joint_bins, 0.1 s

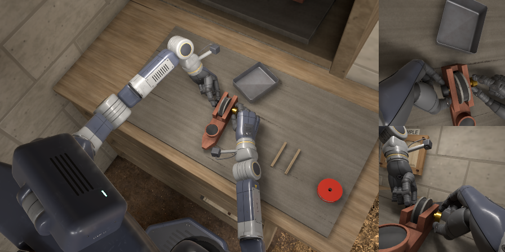R joints 44 23 -80 83 -10 -1 58, 577 17 61, 50 62 -60, 73 7 68, 16, tips 15 25 124, 15 66 126, 6 45 62, -10 42 56, -22 42 51. L joints 19 59 -45 47 65 -91 44, 575 99 60, -54 -63 -56, -67 -7 74, 18, tips 15 -23 124, 15 -68 126, 6 -45 63, -10 -43 56, -22 -42 51. Torso joints 575. Base. Camera 96 -312 1165, 28 35 -89, 56 -82 -14

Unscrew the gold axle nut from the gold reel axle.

128 128 128 128 128 128 128 56 128 130 128 128 128 128 128 127 130 128 127 129 128 127 129 128 128 128 128 128 128 128 65 128 127 128 128 128 128 128 127 130 128 127 127 127 127 129 128 128 128 128
